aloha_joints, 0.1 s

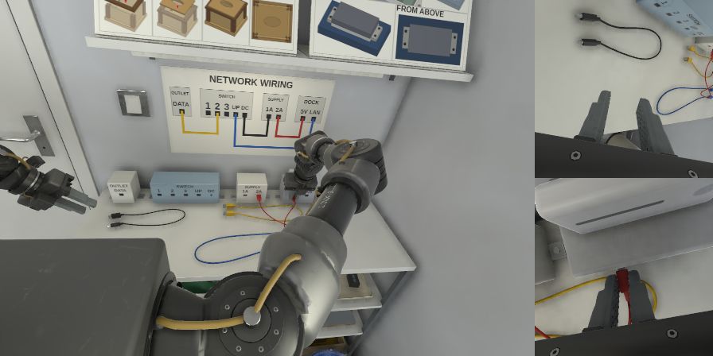R joints 98 43 -123 63 -50 10 -64, 682 -486 57, 33 1 -94, 0 -100 -1, 13. L joints 114 43 -124 124 -29 -5 -8, 505 141 156, 28 -55 -79, 0 -82 58, 31. Torso joints 685. Base. Camera -46 -238 654, 81 -15 -57, -11 -99 11
[1.981, 0.748, -2.166, 2.167, -0.508, -0.084, -0.132, 0.28, 1.719, 0.755, -2.150, 1.094, -0.869, 0.182, -1.125, 0.12, 0.685, 0.000, 0.000, 0.000]

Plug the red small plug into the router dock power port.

[1.980, 0.748, -2.166, 2.164, -0.507, -0.082, -0.134, 0.28, 1.719, 0.755, -2.148, 1.094, -0.860, 0.174, -1.124, 0.00, 0.685, 0.000, 0.000, 0.000]
